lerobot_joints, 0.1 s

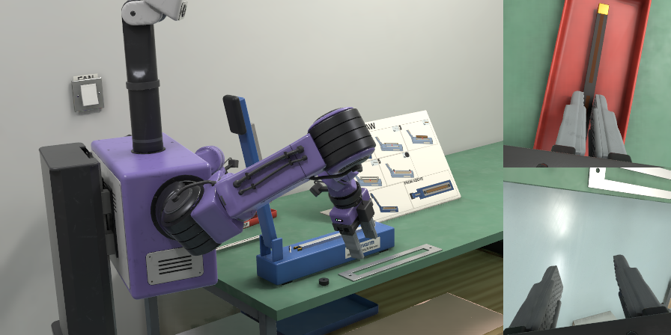R joints 128 33 54 118 74 59 -54, 497 -69 138, 38 16 -91, 78 48 41, 56. L joints 144 123 39 111 -98 -90 -129, 417 564 29, 37 17 -91, 41 -91 0, 11. Torso joints 719. Base. Camera -284 -1479 736, 34 91 -25, 93 -36 -5
{"right_j1.pos": 127.6, "right_j2.pos": 32.7, "right_j3.pos": 53.8, "right_j4.pos": 117.7, "right_j5.pos": 74.2, "right_j6.pos": 59.0, "right_j7.pos": -54.1, "right_grip.pos": 60, "left_j1.pos": 144.2, "left_j2.pos": 122.5, "left_j3.pos": 38.8, "left_j4.pos": 111.5, "left_j5.pos": -98.0, "left_j6.pos": -90.3, "left_j7.pos": -128.6, "left_grip.pos": 11, "t1.pos": 718.9, "forward.pos": 0.0, "left.pos": 0.0, "turn_left.pos": 0.0}

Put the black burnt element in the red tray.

{"right_j1.pos": 127.6, "right_j2.pos": 32.7, "right_j3.pos": 53.8, "right_j4.pos": 117.7, "right_j5.pos": 74.2, "right_j6.pos": 59.0, "right_j7.pos": -54.1, "right_grip.pos": 60, "left_j1.pos": 144.2, "left_j2.pos": 122.5, "left_j3.pos": 38.8, "left_j4.pos": 111.4, "left_j5.pos": -98.0, "left_j6.pos": -90.3, "left_j7.pos": -128.6, "left_grip.pos": 48, "t1.pos": 718.9, "forward.pos": 0.0, "left.pos": 0.0, "turn_left.pos": 0.0}
